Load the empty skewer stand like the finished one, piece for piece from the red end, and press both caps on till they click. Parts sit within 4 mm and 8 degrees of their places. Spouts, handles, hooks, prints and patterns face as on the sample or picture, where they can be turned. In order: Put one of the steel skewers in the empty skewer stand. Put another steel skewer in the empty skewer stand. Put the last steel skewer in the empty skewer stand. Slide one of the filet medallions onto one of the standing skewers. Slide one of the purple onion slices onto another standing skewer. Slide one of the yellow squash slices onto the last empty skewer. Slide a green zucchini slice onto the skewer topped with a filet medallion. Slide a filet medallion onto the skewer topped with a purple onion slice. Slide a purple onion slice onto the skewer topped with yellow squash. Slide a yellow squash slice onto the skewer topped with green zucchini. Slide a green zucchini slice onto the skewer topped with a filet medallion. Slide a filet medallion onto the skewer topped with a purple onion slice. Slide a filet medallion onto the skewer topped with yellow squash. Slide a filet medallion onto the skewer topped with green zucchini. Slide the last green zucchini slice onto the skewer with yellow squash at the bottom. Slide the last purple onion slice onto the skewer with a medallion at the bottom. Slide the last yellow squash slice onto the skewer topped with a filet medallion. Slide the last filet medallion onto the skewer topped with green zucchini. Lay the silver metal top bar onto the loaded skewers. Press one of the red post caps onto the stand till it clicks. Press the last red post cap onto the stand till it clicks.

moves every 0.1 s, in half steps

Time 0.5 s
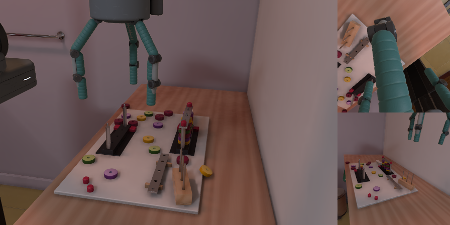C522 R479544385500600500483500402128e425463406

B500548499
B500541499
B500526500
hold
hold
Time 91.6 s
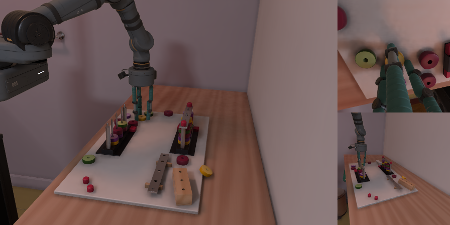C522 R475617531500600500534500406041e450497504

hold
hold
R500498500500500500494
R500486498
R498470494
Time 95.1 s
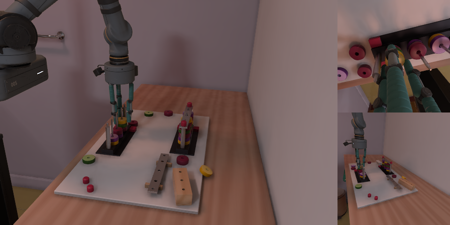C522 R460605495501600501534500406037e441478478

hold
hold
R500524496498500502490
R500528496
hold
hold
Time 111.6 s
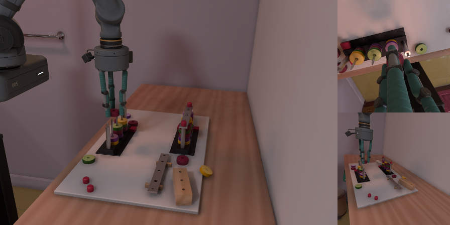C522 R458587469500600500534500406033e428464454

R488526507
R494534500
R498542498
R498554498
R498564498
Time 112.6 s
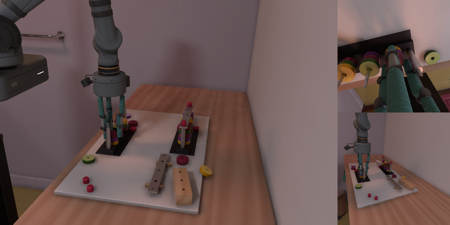C522 R456607470500600501535500406033e440477461

Re506514504
hold
hold
R500512500
R500504500498500500510
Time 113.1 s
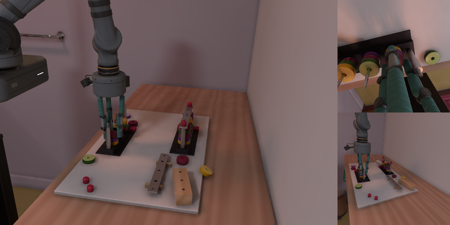C522 R456607470500600501534500406033e440477461

R500502500498500500508
hold
hold
R500494498
R502482500
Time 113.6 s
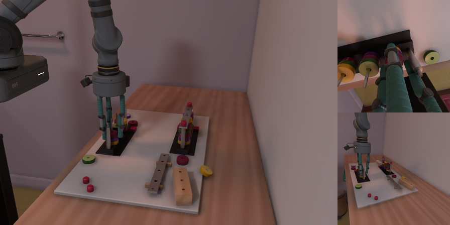C522 R456607469500600500535500406042e440476461

R500462500
R500434502
R500416506500502502500
R505420526500506502500
R513436551500510500503
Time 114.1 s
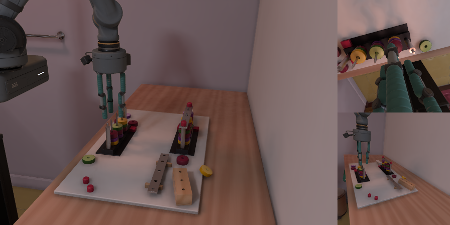C522 R457588473500600500531500405042e429465456

R521466581500514500500
R524492601500520502505
R526504607500520502500
R526506607500520500500
R526506605500520500500
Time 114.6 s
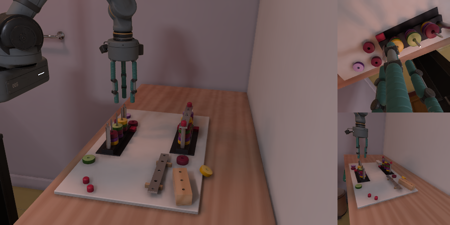C522 R463586500499600500514500401047e433467472

R524512601500518500503
R518538577502514498500
R513568551502512498500
R507584524e532558540
R504582508
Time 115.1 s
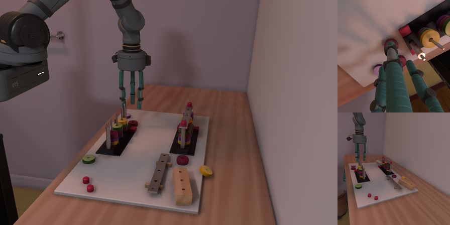C522 R467601515499600499503499400050e442479489

R500564498
R500540498
R500518498
hold
hold
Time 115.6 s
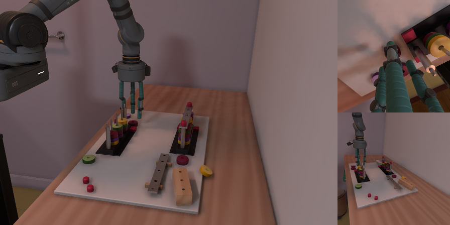C522 R467608515500600500504500400050e445485492

hold
R502514500
R504530500
R504538500
R502538500
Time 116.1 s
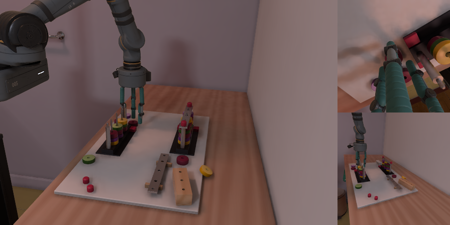C522 R468614515500600500504500400050e446489493

R500528500
R500514500
R500504500
R500502500
hold
R500500500500500500478
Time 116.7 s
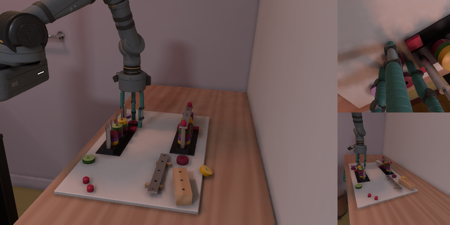C522 R468617515500600500504500400050e448492494

hold
hold
hold
hold
hold
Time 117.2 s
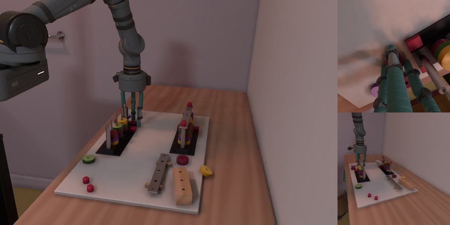C522 R468617515500600500504500400036e448492494

hold
hold
R500498500
R500482500
R500460500
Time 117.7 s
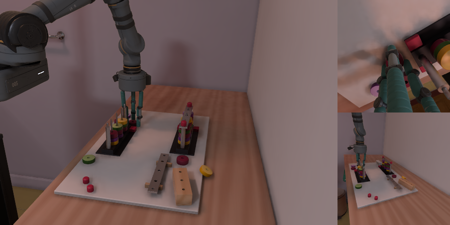C522 R468616515500600500504500400034e447491494

R500432498
R498410494
R497398490500496500500
R495398484498492502500
R494424466498482502500
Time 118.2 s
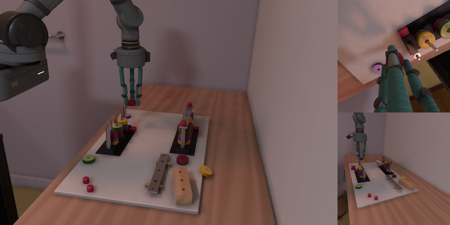C522 R467592513501600501507501400034e439474484

R493458448498472500500
R490482426498470500500
R487490417498472500500
R488496435500478502500
R494498458500484502500
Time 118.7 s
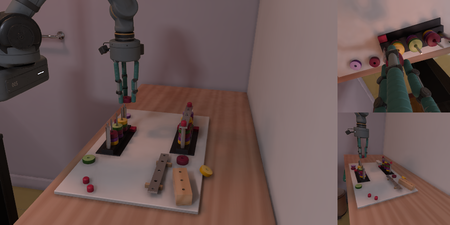C522 R464586495500600501531500405034e434468471

R497500482
hold
R500500500
hold
R498500500
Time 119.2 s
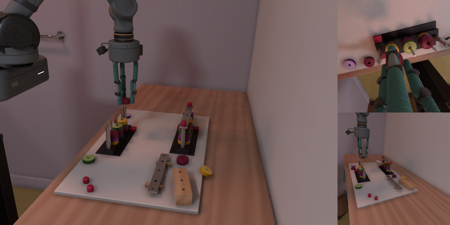C522 R464586493500600500534500406034e434467469

R490506505
R482514509
R482520509
R486524507
R494528502
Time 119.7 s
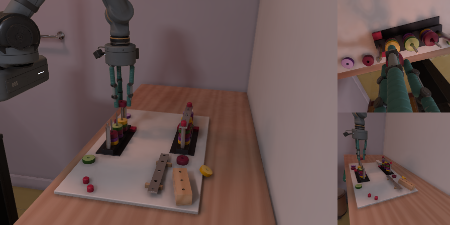C522 R461589494500600500534500406034e434468472

R498532498
R498540498
R498548500
R498544500
R500534500
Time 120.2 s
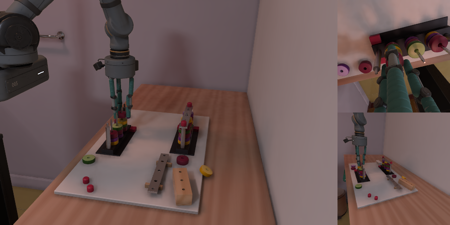C522 R460599495500600500534500406034e439475476

R500526500
R500522500
R500520500
hold
hold
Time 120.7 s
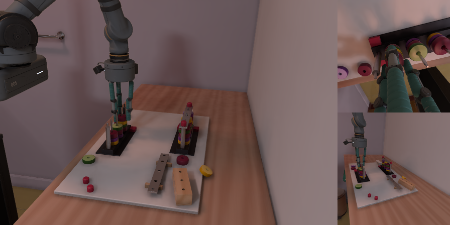C522 R460602495500600500534500406034e440476477

R500510500
R500504500500500500510
R500502500500500500507
hold
hold
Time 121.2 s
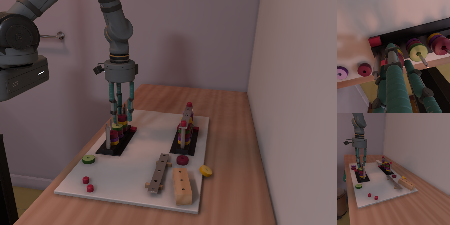C522 R460603495500600500534500406041e440476477

R500496500
R502484500
R500468500
R498442500
R498424504500500500503
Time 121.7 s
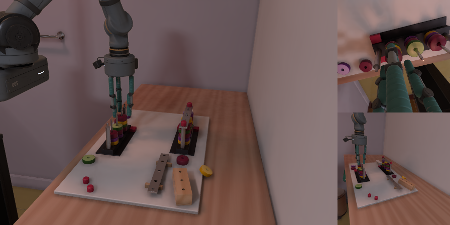C522 R460598494500600500534500406041e436471474

R493428524
R485450549498500502506
R480492571
R478532579e503526558
R480562569
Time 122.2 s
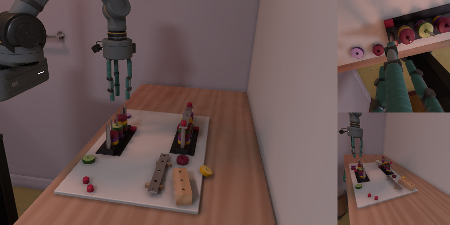C522 R456588508500600499534499406048e431469480

R483576551
R488576537
R494570528502500498503
R495552518
R497530510
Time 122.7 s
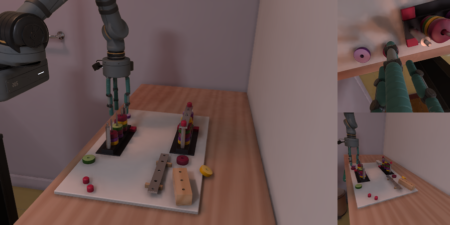C522 R453605517500600499534499406049e436481495

R498512504502500500500
hold
hold
hold
hold
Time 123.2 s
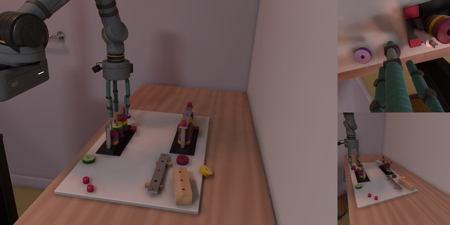C522 R453608518500600500534500406051e436482495

R502514500
R504530502
R504540502
R502538502
R500528500
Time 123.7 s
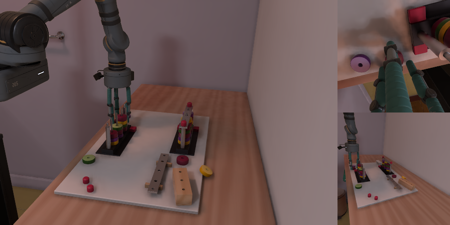C522 R454616519500600500534500406051e439488499

R500514500
R500506500
hold
hold
R500500500500500500477
hold
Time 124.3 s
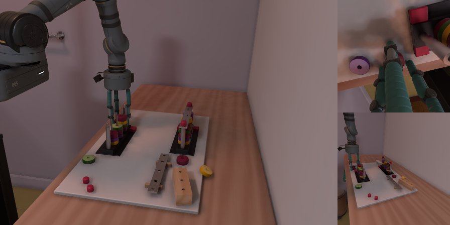C522 R454617519500600500534500406050e439490499

hold
hold
hold
hold
hold
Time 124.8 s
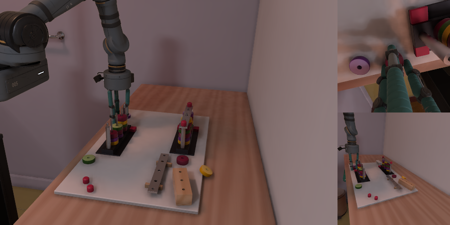C522 R454618519500600500534500406035e439490499

R500500500500500500491
R500496500
R500482500
R500464498500500500504
R502438492
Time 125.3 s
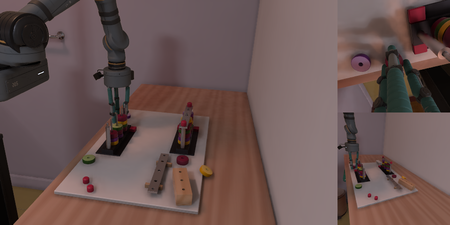C522 R454614519500600500534500406033e438487498

R503416482
R506406470
R510406459
R513416443
R516432425
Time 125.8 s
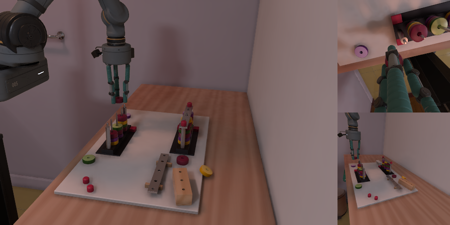C522 R456590510501600501534500406033e432470481

R521458409
R523482401
R523496403
R519502415
R515506439
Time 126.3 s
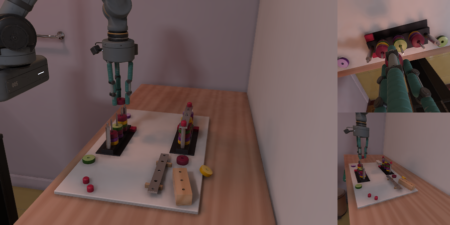C522 R461584485500600501534501406033e430465463

R508508465
R505506486
hold
R500500500
hold
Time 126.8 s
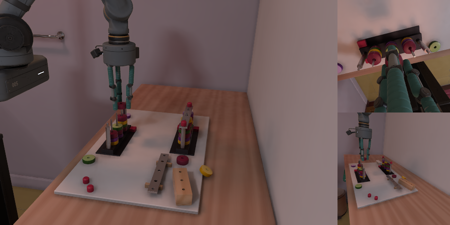C522 R462586480500600500534500406033e431465461

R498500502
R488506507
R478512509
R480520507
R486524505
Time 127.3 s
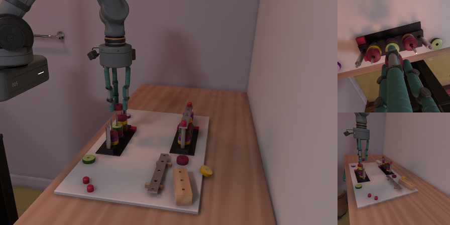C522 R459588482500600500534500406033e431466463

R492528502
R498532500
R500542500
R500548500
R500544500
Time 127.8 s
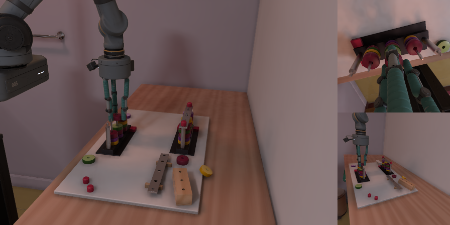C522 R458598482500600500534500406033e436471467

R500536500
R500528500
R500522500
R500518500
hold
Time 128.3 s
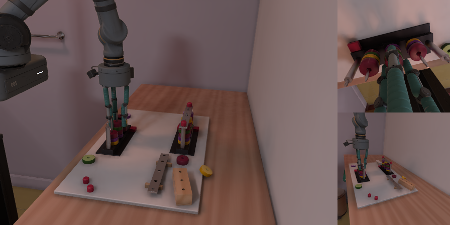C522 R458603482501600500534500406033e439475469

hold
R500510500
R500502500500500500510
R500500500500500500508
hold
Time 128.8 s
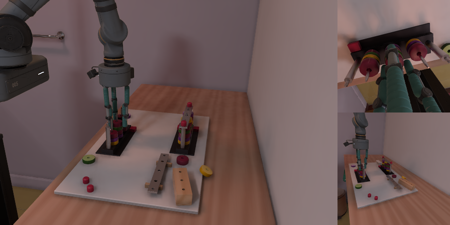C522 R458603482501600500534500406038e439475469

hold
R500496500
R500482500
R500464498
R495436490
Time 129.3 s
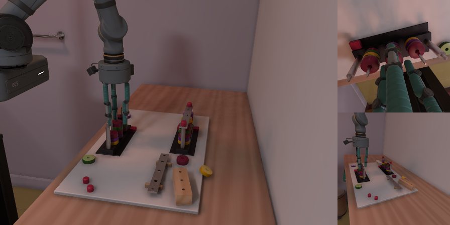C522 R458600482501600500534500406041e437472467

R487420477500500502503
R473444445
R459476418500500500505
R453496402e452490429
R453506404e454500430
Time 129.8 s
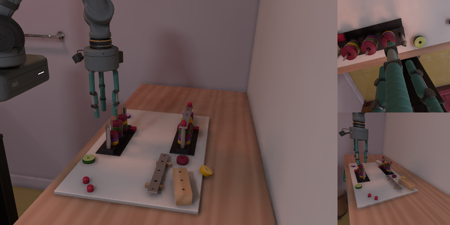C522 R450587466501600501534500406048e423462451

R460536420498500502500e479522451
R471568442498500502503
R480582457
R486576467
R489558475
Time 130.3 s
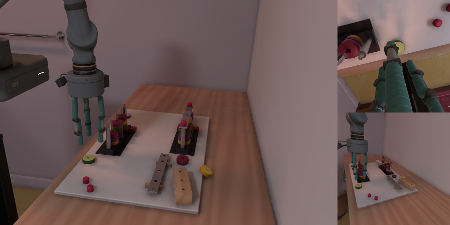C522 R442604451499600500534500406051e427473445

R489534483
R496514492
Re469508492
hold
hold
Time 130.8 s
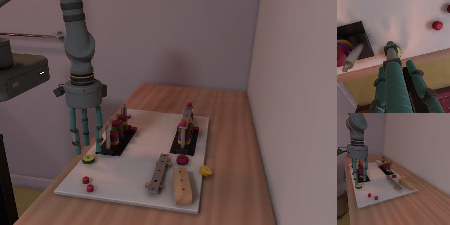C522 R441608448500600500534500406051e426477443

R500500500
hold
hold
R498514500
R500528502
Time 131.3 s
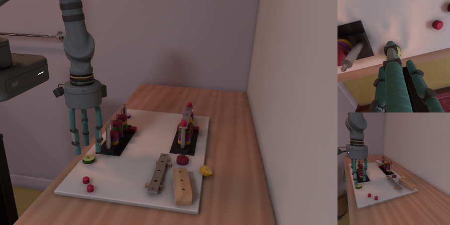C522 R441609448500600500534500406051e427478444

R504538502
R504538502
R500528500
R498514500
R500504502
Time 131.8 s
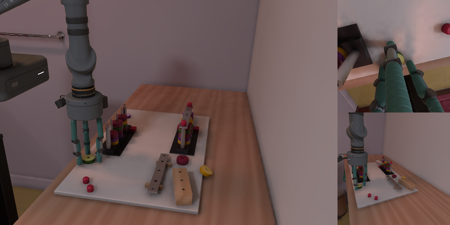C522 R441617449500600500534500406051e432485446

hold
hold
R500500498500500500481
hold
hold
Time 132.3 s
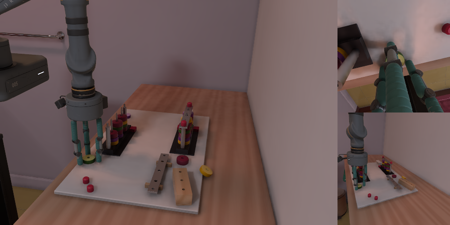C522 R441617449500600500534500406044e432485445

Re470508494
hold
hold
R502498502500500500494
R504484502
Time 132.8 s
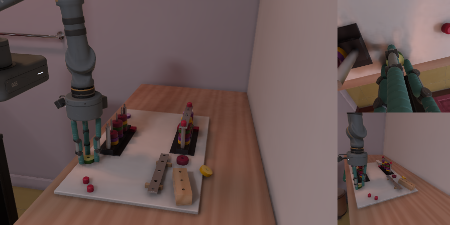C522 R441617449500600500534500406036e428486444

R500464502
R502438506
R511418511
R519408521
R528406531
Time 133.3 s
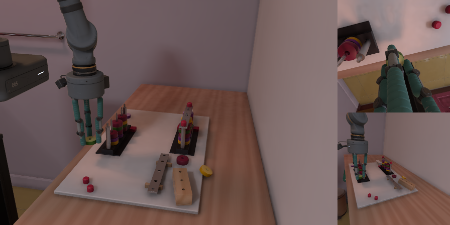C522 R444599451500600500534500406036e419472442

R540414542
R549428551
R555458557
R557486559
R545504546
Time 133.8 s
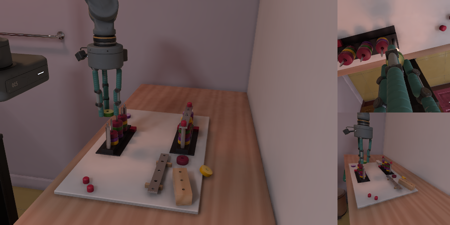C522 R456584464499600499534500406035e420468447

R526508527502500498500
R511506509
hold
R500500500
hold
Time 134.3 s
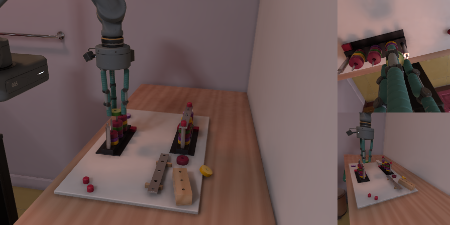C522 R460585468500600500534500406035e423469449

R498500502
R488506505
R480512507
R480518507
R484524505
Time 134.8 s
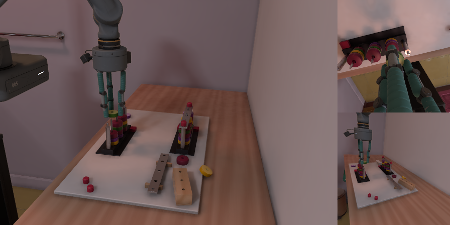C522 R457588469501600500534500406035e422469450

R492528502
R498530502
R500538500
R500554498
R500562498
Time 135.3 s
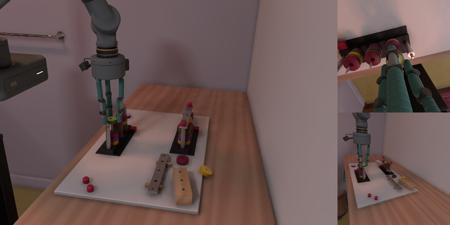C522 R456593470501600501534500406035e426473453

R500558496e519538511
R498548496
R498540496
R498532496
hold
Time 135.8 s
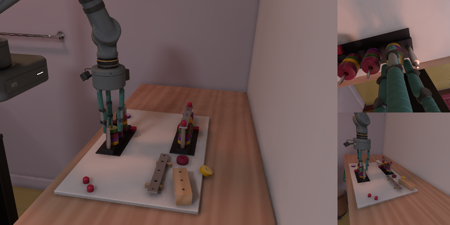C522 R456601470501600501534500406035e428478454

hold
hold
R498526498498500502490
R500530498
hold
hold
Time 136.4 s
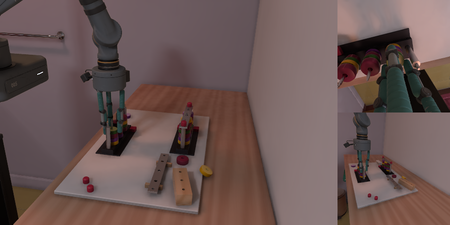C522 R456602470501600500534500406035e429479455

hold
hold
R500512496
R498502496500498502510
R498502498500500502507
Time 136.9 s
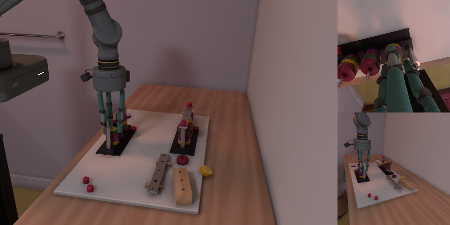C522 R456602470500600500534500406035e428478454

R498502498
R500498500
R502496500
R502484500
R500466500
